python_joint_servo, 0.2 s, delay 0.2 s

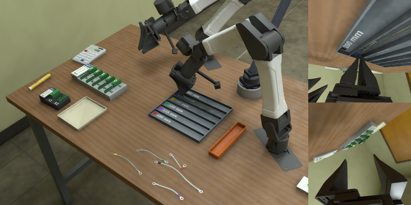R joints -14 -39 158 -5 69 11, 358 -304 114, 92 14 -37, -2 95 31, 75. L joints 65 17 111 22 108 27, 264 -62 25, 48 -30 -83, 54 84 0, 5. Camera 610 959 878, -17 -75 -64, -96 28 -8
right.servo_j([-0.249, -0.688, 2.757, -0.092, 1.196, 0.184])
right.gripper.move(0.075)
left.servo_j([1.134, 0.294, 1.937, 0.387, 1.878, 0.477])
left.gripper.move(0.005)

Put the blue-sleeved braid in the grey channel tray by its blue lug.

left.servo_j([1.134, 0.305, 1.957, 0.354, 1.878, 0.476])
left.gripper.move(0.000)
